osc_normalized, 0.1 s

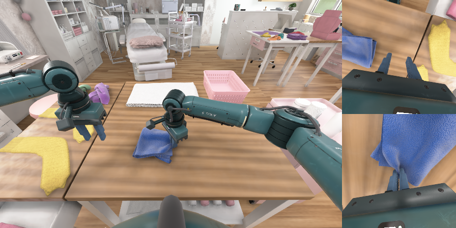R 463 -11 827, 0 0 -100, 86 50 0, 5. L 410 251 934, 0 -2 -100, 0 100 -2, 40. Base. Head 0 40. Camera 114 0 1279, 77 0 -64, 0 -100 0

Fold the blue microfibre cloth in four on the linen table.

[0.006, -0.002, 0.025, 0.002, -0.003, 0.013, 1.00, 0.000, 0.000, 0.000, 0.000, 0.000, 0.000, 0.27, 0.000, 0.000, 0.000, 0.000, 0.000]
